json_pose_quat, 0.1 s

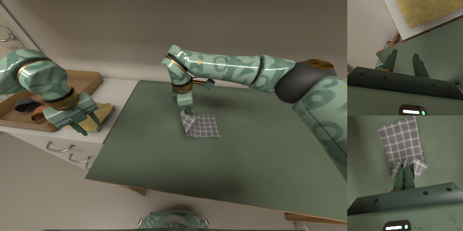R 511 -64 898, -1 -25 -97, -100 2 1, 3. L 423 292 911, -1 -1 -100, 72 -69 0, 40. Base. Head 0 50. Camera 194 0 1254, 64 0 -77, 0 -100 0
{"right": {"position": [0.511, -0.064, 0.898], "rotation": [0.093, 0.695, -0.708, 0.086], "gripper": 0.003}, "left": {"position": [0.423, 0.292, 0.911], "rotation": [0.001, 0.920, 0.391, -0.008], "gripper": 0.040}, "base": [0.000, 0.000, 0.000], "head": [0.000, 0.874]}

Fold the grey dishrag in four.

{"right": {"position": [0.511, -0.068, 0.897], "rotation": [0.092, 0.695, -0.708, 0.085], "gripper": 0.000}, "left": {"position": [0.423, 0.292, 0.910]}}
